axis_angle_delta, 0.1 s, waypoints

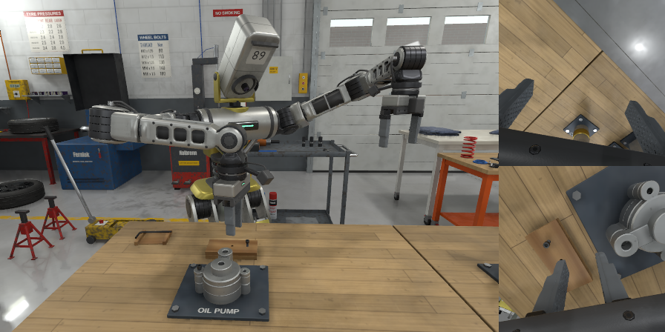R 443 -188 102, 0 0 -100, 71 -70 0, 33. L 511 274 275, 0 0 -100, 0 100 0, 110. Base. Camera 986 -417 404, -86 43 -26, 45 89 -1

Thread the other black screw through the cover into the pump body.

right position: -0.5 0.7 -0.1; rotation: 0.01 0.02 1.00 12.3; gripper: 3.5
left position: 0.0 0.0 0.0
base: 0.0 0.0 0.0
